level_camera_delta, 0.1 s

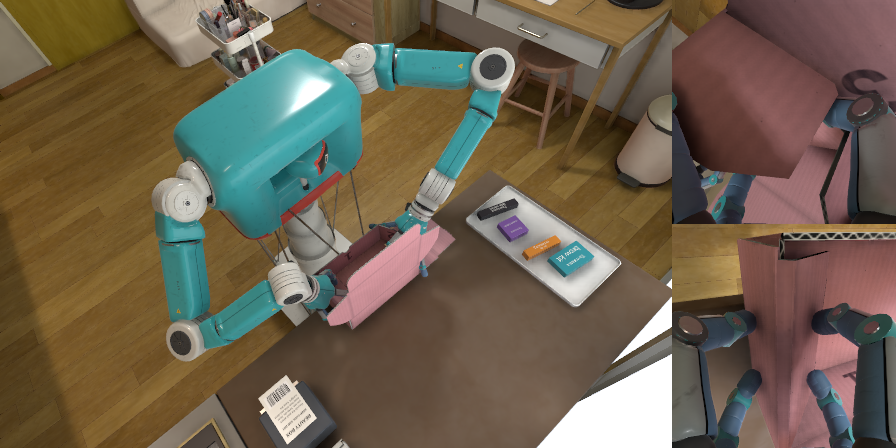R -139 930 406, 31 92 25, 95 -28 -14, 55, tips 0 -34 122, 34 0 122, 0 35 122, -34 0 122. L 20 949 527, -54 72 -44, 56 70 45, 39, tips 0 26 122, 100 0 104, 0 -27 123, -100 0 104. Base. Camera 1739, -12 82 55, 99 14 0

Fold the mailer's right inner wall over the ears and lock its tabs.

R498506499498500504498t500503500i497500500m500497499r506500499 L499506500501500500516t500515503i501500497m500500500r499500497 B500500500
